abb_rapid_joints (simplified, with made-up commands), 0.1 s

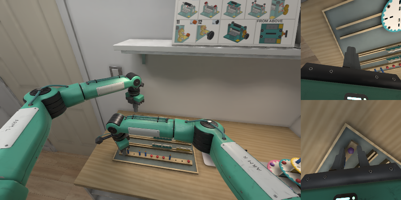R joints 77 -12 -94 75 78 -86 133, 485 221 33, 0 0 -100, 71 71 0, 30. L joints 92 31 -93 76 92 -88 17, 704 197 148, -1 -1 -100, -46 -89 1, 0. Torso joints 663. Base. Camera 145 16 613, 82 13 -55, 15 -99 0
T_ROB_R: MoveAbsJ [77.0,-11.9,-93.6,75.0,77.8,-86.0,132.6], v10, fine, tool0;
T_ROB_R: g_MoveTo 29.9;
T_ROB_L: MoveAbsJ [91.8,31.4,-93.4,75.8,92.4,-87.8,16.9], v10, fine, tool0;
T_ROB_L: g_MoveTo 0.0;
Set_torso [662.9];
Set_base [0.0,0.0,0.0];

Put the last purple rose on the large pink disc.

T_ROB_R: MoveAbsJ [77.0,-11.9,-93.7,75.1,77.7,-86.0,132.7], v10, fine, tool0;
T_ROB_L: g_MoveTo 0.5;
Set_base [0.1,0.1,0.0];
